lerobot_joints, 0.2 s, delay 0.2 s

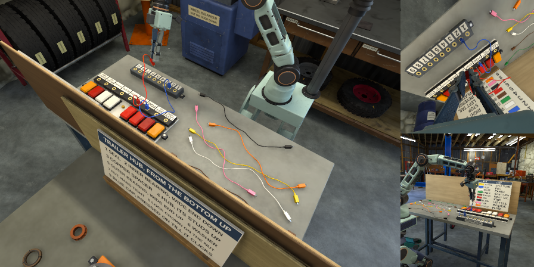R joints 66 28 -11 73 34 79 -60, 323 -504 199, 46 8 -88, 32 92 25, 11. Torso joints 251. Base. Camera 941 139 836, -50 -31 -81, -56 83 3
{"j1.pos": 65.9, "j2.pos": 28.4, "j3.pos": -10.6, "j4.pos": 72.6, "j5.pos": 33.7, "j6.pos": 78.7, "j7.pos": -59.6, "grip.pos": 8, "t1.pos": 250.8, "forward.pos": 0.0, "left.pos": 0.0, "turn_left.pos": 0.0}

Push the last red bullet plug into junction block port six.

{"j1.pos": 75.3, "j2.pos": 35.3, "j3.pos": -8.5, "j4.pos": 73.3, "j5.pos": 41.8, "j6.pos": 72.2, "j7.pos": -87.6, "grip.pos": 0, "t1.pos": 249.9, "forward.pos": 0.0, "left.pos": 0.0, "turn_left.pos": 0.0}
